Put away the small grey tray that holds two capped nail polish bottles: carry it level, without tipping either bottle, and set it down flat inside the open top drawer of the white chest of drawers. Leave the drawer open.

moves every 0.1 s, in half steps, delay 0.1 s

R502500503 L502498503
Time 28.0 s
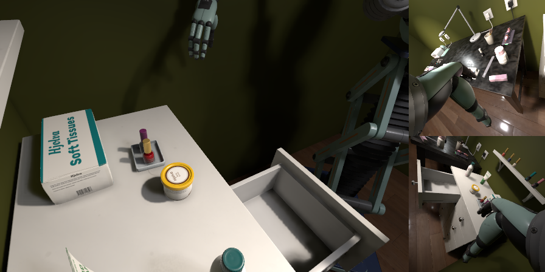C539 R504556423500600499472499404096t515488623i521606624m504606625r487607622e572464471 L640546279501600500527500596096t515512623i521394624m504394625r487393622e731499313

R501502502 L502502503
R499512503e487514482 L502512503e488524500
R499528503e488530481 L500526504e488540500
R501540502e488542481 L500540504e488552500
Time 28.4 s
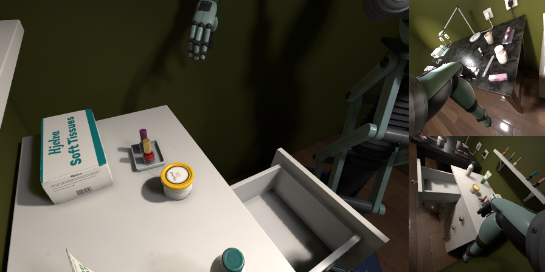C539 R504559423500600499472499404096t515488623i521606624m504606625r487607622e572465471 L641548279501600500527500596096t515512623i521394624m504394625r487393622e731500313

R501548502e487546482 L499548503e490556499
R500548504e485546483 L501548502e490556499
R500546504e485544483 L502544503e490554499
R500540504e487542482 L502540503e490552499
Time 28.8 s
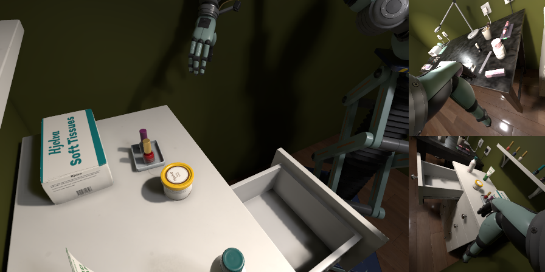C539 R504570423500600499472499404096t515488623i521606624m504606625r487607622e572475471 L640559279501600500527500596096t515512623i521394624m504394625r487393622e731510313

R501538502e488540481 L500538504e490552499
R501536502e488540481 L500538504e488550500
R501540502e490540483 L501540502e490552499
R500538504e490540483 L501536502e490550499
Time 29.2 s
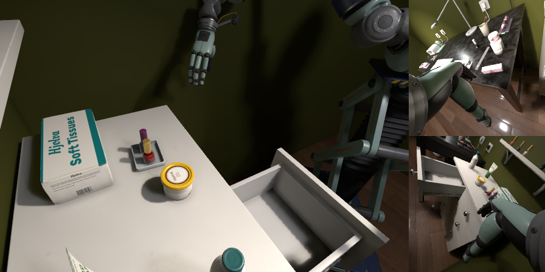C539 R504579423500600499472499404096t515488623i521606624m504606625r487607622e572485471 L640568279501600500527500596096t515512623i521394624m504394625r487393622e731519313

R500538504e490540483 L502538503e490550499
R499538503e490540483 L500538504e490550499
R501538502e490538483 L500536504e490550499
R501528502e491534482 L500528504e490544499
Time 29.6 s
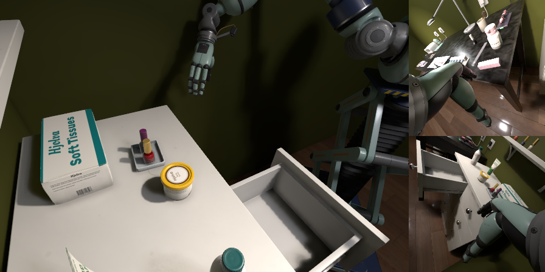C539 R504588423500600499472499404096t515488623i521606624m504606625r487607622e572494471 L640577279501600500527500596096t515512623i521394624m504394625r487393622e731528313

R501514502e493522481 L501516502e491532501
hold
R500500504 L502496503
hold
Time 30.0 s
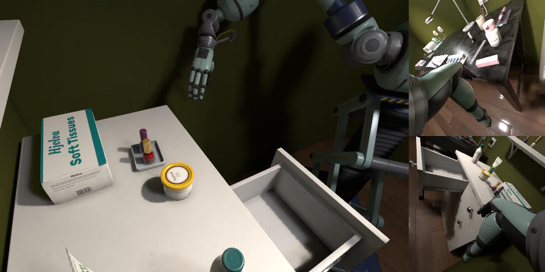C539 R504591423500600499472499404096t515488623i521606624m504606625r487607622e572499471 L640580279501600500527500596096t515512623i521394624m504394625r487393622e731534314

hold
hold
R495496489500504500500t500503501i500497501m500497500r500497500
R488490472499508498500t500505501i500495501m500495500r500495500
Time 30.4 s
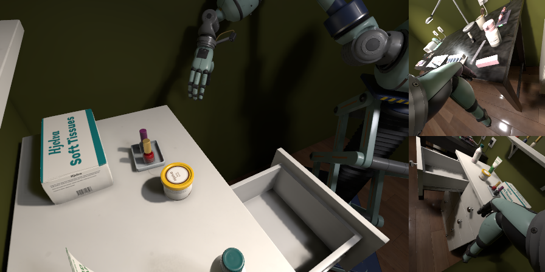C539 R504591423500600499472499404096t515488623i521606624m504606625r487607622e572499471 L640580279501600500527500596096t515512623i521394624m504394625r487393622e731533314

R478482453499514498500m500495500r500495500
R466476434499522498500t500504501i500495500m500495500r500495500
R461472421497528499500t500505501i500498500m500499500
R458470413496532498500t500512502i500494501m500497500
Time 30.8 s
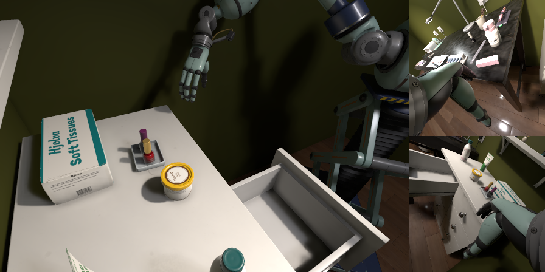C539 R498586410501600499459499409091t515493624i521599625m504600625r488600622e569496463 L641580279501600500527500596096t515512623i521394624m504394625r487393622e731533313

R460470412496536498500t500501500i500499500m500499500
R458470413496536498500t500505501i500496501m500497500
R459472415496536498500t500495499i500502500m500499500
R459478415497536499500
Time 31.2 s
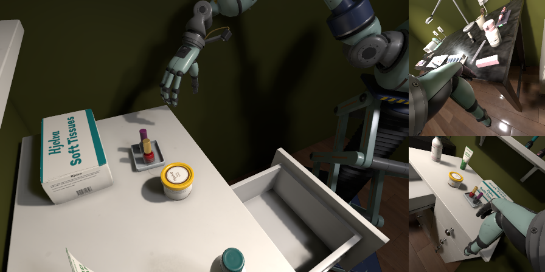C539 R488580391503600496436499423082t515499626i521596626m504598625r488599622e566492445 L641580279501600500527500596096t515512623i521394624m504394625r487393622e731533313

R460480412497536499500i500503499
R460484412496536498500
R461490409496534498500
R460494407496532498500
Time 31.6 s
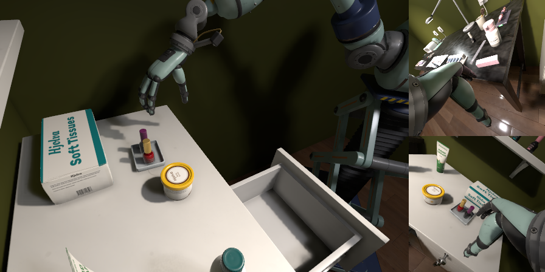C539 R479576371504600493418500443087t515496625i521598625m504598625r488599622e565492421 L641580279501600500527500596096t515512623i521394624m504394625r487393622e731533313

R462496411497528499500
R467498424497524499500
R477498444498514501500 L500498504
R488498465498506501500
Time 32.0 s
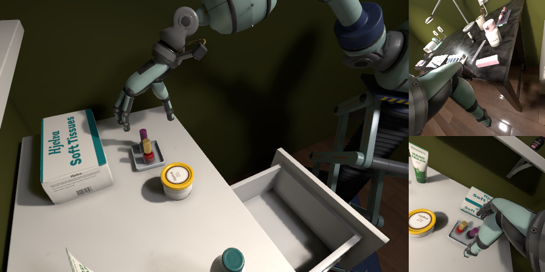C539 R470575352504599491408501461087t515496625i521599625m504598625r488599622e564502397 L641580279501600500527500596096t515512623i521394624m504394625r487393622e731533313

R496496486
hold
hold
hold
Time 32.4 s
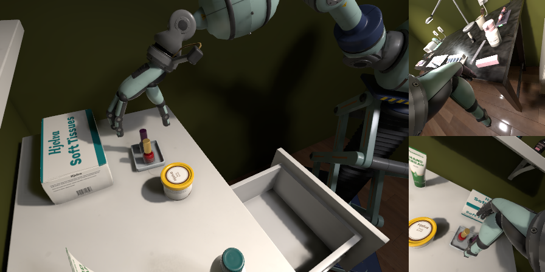C539 R469575349504599490407500463087t515496625i521599625m504598625r488599622e563506393 L640580279501600500527500596096t515512623i521394624m504394625r487393622e731533313

hold
hold
R502498508
R501496509
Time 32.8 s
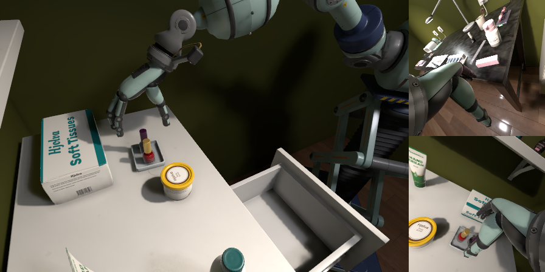C539 R469575349504599490407500462087t515496625i521599625m504598625r488599622e564506393 L640580279501600500527500596096t515512623i521394624m504394625r487393622e731533313

R502496508
hold
hold
R500508504
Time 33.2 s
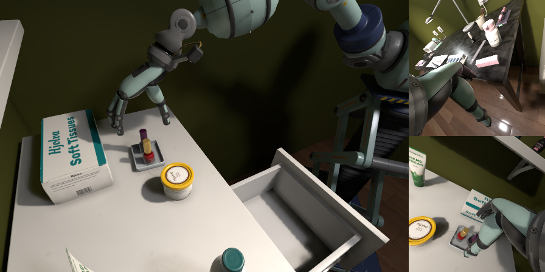C539 R469575350504599490407500462087t515496625i521599625m504598625r488599622e564506393 L640580279501600500527500596096t515512623i521394624m504394625r487393622e731533313

R499524506
R498544508
R498558508
R500566507500500500500
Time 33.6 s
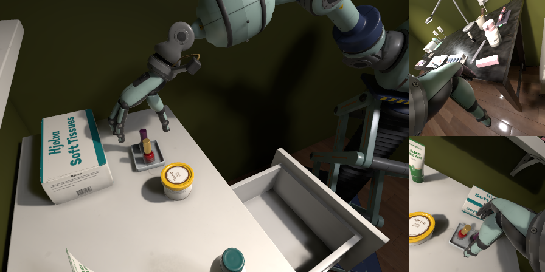C539 R468582350504599490407500462087t515496625i521599625m504598625r488599622e562508393 L640580279501600500527500596096t515512623i521394624m504394625r487393622e731533313

R500568507
R501554506
R503538505
R503522505
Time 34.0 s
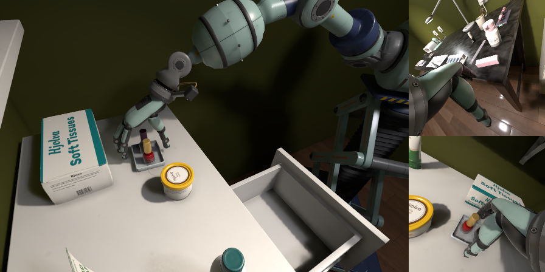C539 R468596350504599491407500462087t515496625i521599625m504598625r488599622e558514393 L640580279501600500527500596096t515512623i521394624m504394625r487393622e731533313

R503512505
R503504505
Rm500501500
hold
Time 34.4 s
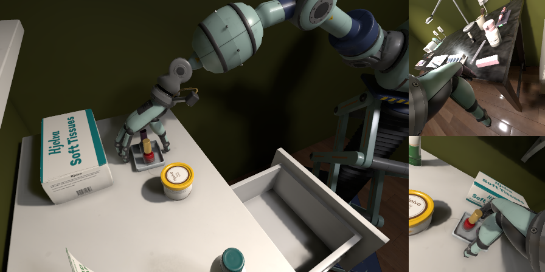C539 R468598350503599490407499462087t515496625i521599625m504598625r488599622e558516394 L641580279501600500527500596096t515512623i521394624m504394625r487393622e731533313

hold
R502500503t500502499i500496500m500496500r500497500
Rt500505499i500493500m500494500r500494500
Rt500508500i500490500m500490501r500491500
Rt500510500i500490500m500488501r500489500
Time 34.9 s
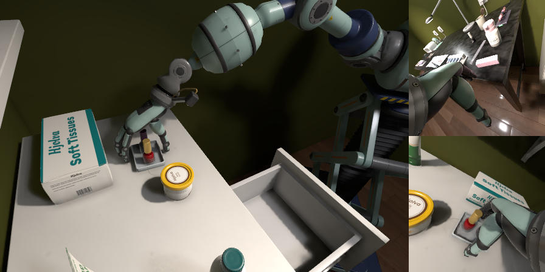C539 R467598350503599490407499462082t515498624i521595625m504597624r488596622e558516394 L641580279501600500527500596096t515512623i521394624m504394625r487393622e731533313

Rt500506500i500494500m500487501r500489500
Rt500505500i500494500m500495500r500495500
R503500505t500499500i500499500m500495500r500501500
Rt500507500i500497500m500499500r500500499
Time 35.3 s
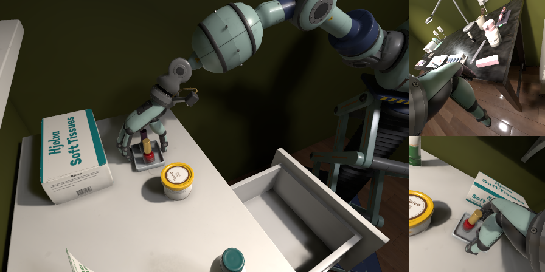C539 R467598350503599490407499462067t515504624i521586625m504587625r487586622e558516394 L641580279501600500527500596096t515512623i521394624m504394625r487393622e731533313

Rt500514500i500495500m500498500r500499500
Rt500520500i500491500m500496500r500498500
R505494504t500518500r500497500
R503488505t500517499i500489500m500494500
R502476503
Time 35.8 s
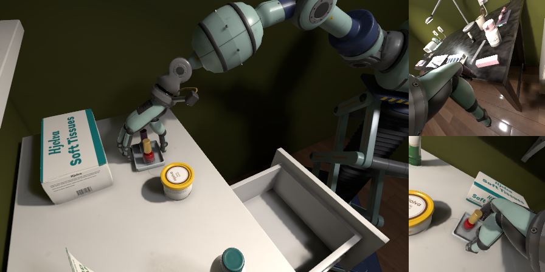C539 R468598350504599491407500462065t515506625i521586625m504587625r487587621e558516394 L640580279501600500527500596096t515512623i521394624m504394625r487393622e731533313

R502464503
R504458502
R504458502
R502466503
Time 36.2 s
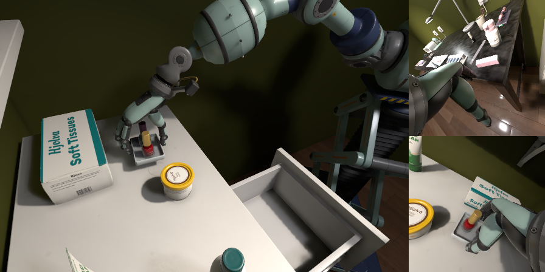C539 R468591350504599490407500462065t515506624i521586625m504586625r487586621e559513394 L640580279501600500527500596096t515512623i521394624m504394625r487393622e731533313

R503476505
hold
R502494503
hold
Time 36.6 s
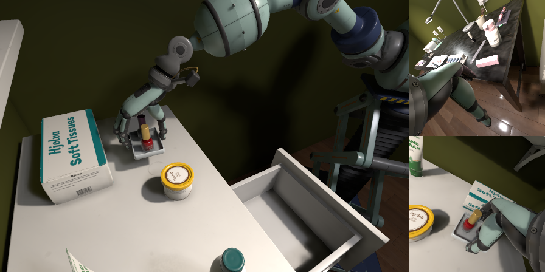C539 R468587350504599490407500462065t515506624i521586625m504586625r487586621e560511394 L640580279501600500527500596096t515512623i521394624m504394625r487393622e731533313

hold
R511490503500498500500
R521480499500494500500
R536470490498490501500
R552466485500486500500
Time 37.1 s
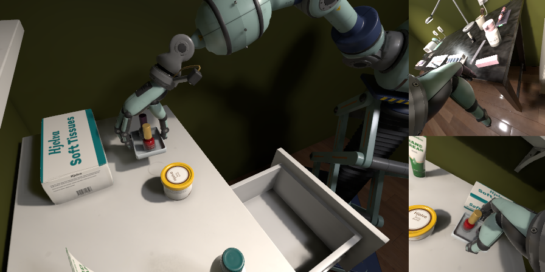C539 R469585350504599491408500460065t515506624i521586625m504586625r487586621e561508394 L640580279501600500527500596096t515512623i521394624m504394625r487393622e731533313

R570466480500480500500e526462500
R583470475500474500500e521458520
R591478472500472500500e516466526
R594488473500470500500e512476519
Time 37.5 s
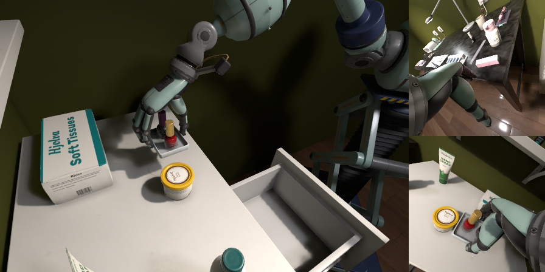C539 R484579344505599491415500447065t515506624i521585625m504586625r487586621e567496400 L640580279501600500527499596096t515512623i521394624m504394625r487393622e731533313

R597494471501468497500e510484513
R596496469501466497500e508490505
R593498469499468498500e504494500
R595498467499468498500e504496495
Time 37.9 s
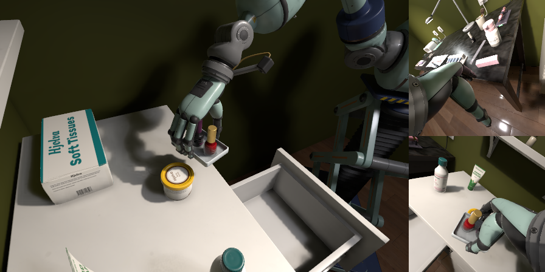C539 R505578337507599493431500428065t515506624i521585625m504586625r487586621e570489409 L640580279501600500527499596096t515512623i521394624m504394625r487393622e731533313

R594498470500468500500e504500491
R594500470500468500500e502504487
R592502470499470498500
R585510474501474497500
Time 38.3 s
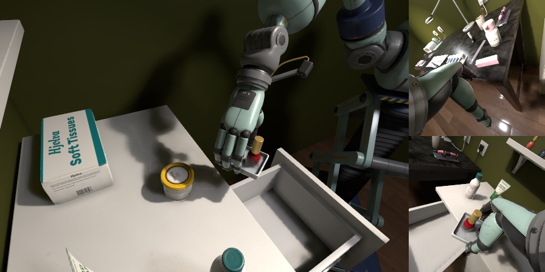C539 R526578329508600495451499413065t515506624i521585625m504586625r487586621e572486413 L640580279501600500527500596096t515512623i521394624m504394625r487393622e731533313

R575520477501478497500
R567528480499480498500
R556538484499484498500
R547548488500488500500
